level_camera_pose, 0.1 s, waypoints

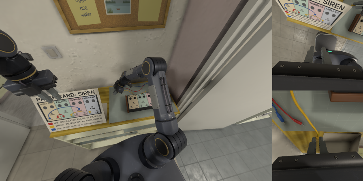R -195 653 502, -56 82 -10, 26 6 -96, 9. L -344 316 215, 0 100 0, 92 0 38, 22. Base. Camera 745, 0 77 63, 100 0 0
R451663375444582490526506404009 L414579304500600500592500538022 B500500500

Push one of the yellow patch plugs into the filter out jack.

R462658371463593496534509406000 L414579304500600500592500539022
